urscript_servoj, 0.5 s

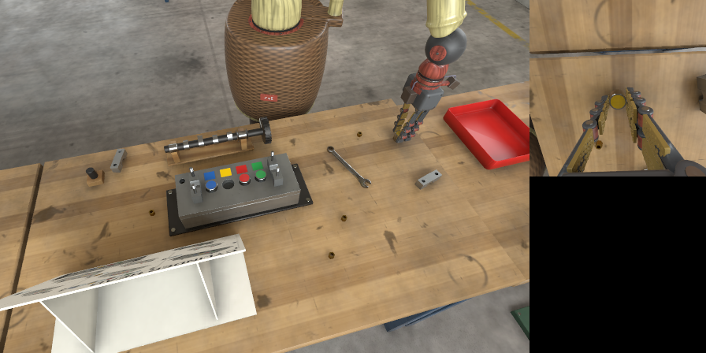R joints -54 21 39 93 0 26 123, 335 426 36, 0 0 -100, 93 38 0, 28. Torso joints 252. Base. Camera 1027 107 705, -57 -8 -82, -14 99 -1
servoj([-0.9508, 0.3719, 0.6764, 1.6313, -0.0056, 0.4526, 2.1399])
rq_move(200)
set_torso([0.252])
set_base([0.000, 0.000, 0.0000])

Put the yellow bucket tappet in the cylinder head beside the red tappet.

servoj([-0.9463, 0.3404, 0.6649, 1.6485, -0.0052, 0.4778, 2.1349])
rq_move(226)
